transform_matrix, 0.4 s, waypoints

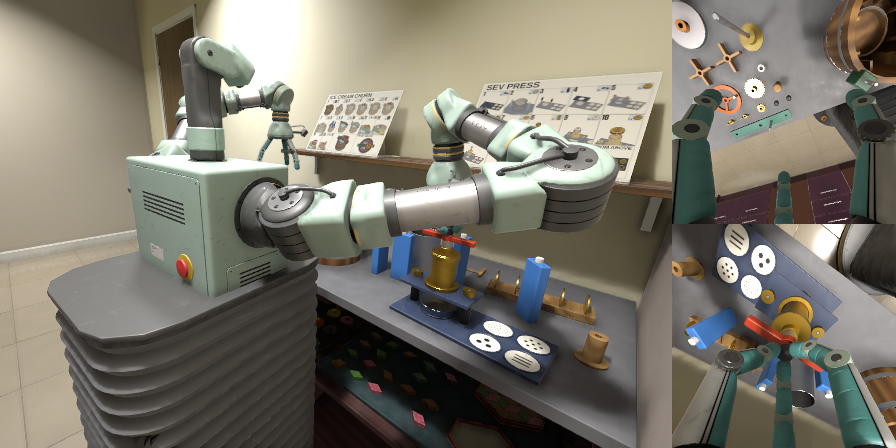R 375 -365 1025, 17 -11 -98, 11 99 -9, 13, tips 0 -14 146, 13 8 146, -13 7 146. L 502 308 1094, 0 0 -100, 0 -100 0, 142, tips 0 82 147, 71 -41 147, -71 -41 147. Base. Camera -304 -548 1213, 77 57 -28, 60 -80 4
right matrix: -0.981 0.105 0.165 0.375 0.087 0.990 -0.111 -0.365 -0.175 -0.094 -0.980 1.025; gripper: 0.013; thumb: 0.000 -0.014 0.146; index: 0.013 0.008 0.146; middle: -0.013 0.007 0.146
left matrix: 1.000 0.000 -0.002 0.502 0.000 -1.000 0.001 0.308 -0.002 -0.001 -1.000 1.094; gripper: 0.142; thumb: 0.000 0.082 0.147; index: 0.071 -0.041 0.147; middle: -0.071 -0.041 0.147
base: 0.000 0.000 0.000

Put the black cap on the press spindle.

right matrix: -0.981 0.106 0.165 0.375 0.088 0.990 -0.111 -0.365 -0.175 -0.094 -0.980 1.025; gripper: 0.020; thumb: 0.000 -0.018 0.146; index: 0.017 0.010 0.146; middle: -0.017 0.010 0.146
left matrix: 1.000 0.000 -0.002 0.501 0.000 -1.000 0.000 0.308 -0.002 0.000 -1.000 1.094
